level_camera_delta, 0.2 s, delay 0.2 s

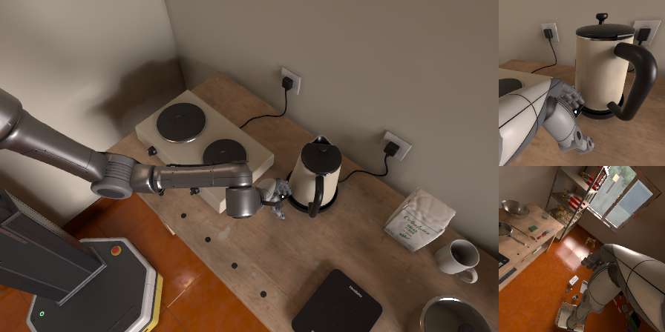R -222 309 -161, 0 100 0, 73 0 -69, 104, tips 9 -10 133, 25 112 135, 7 113 135, -11 113 131. L 99 911 418, 48 87 -14, -17 -7 -98, 73, tips 11 -7 134, 25 -95 135, 7 -96 135, -12 -98 132. Camera 1790, -1 85 52, 100 1 0

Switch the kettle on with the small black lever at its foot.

R498499500500500500500 L451424484500500500531t498516499i500483499m500483500r500485500
